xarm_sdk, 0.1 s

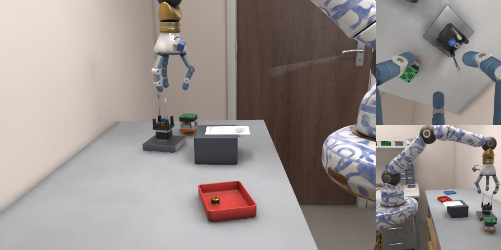R 502 -361 184, 4 -1 -100, 92 -39 4, 71, tips 0 -43 147, 38 22 147, -38 22 147. Base. Camera 699 593 322, -24 -94 -26, -97 26 -4
arm.set_servo_cartesian([501.8, -360.8, 184.4, 177.7, -0.3, 67.0])
arm.set_gripper_position(425)
arm.move_thumb(0.0, -42.7, 147.1)
arm.move_index(37.9, 21.9, 147.2)
arm.move_middle(-38.1, 22.1, 146.8)
base.move(0.0, 0.0, 0.0)

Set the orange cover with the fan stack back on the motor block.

arm.set_servo_cartesian([463.8, -390.2, 184.2, 178.2, -0.5, 78.5])
arm.set_gripper_position(420)
arm.move_thumb(0.0, -42.8, 147.1)
arm.move_index(37.5, 21.8, 147.2)
arm.move_middle(-37.5, 22.1, 146.8)
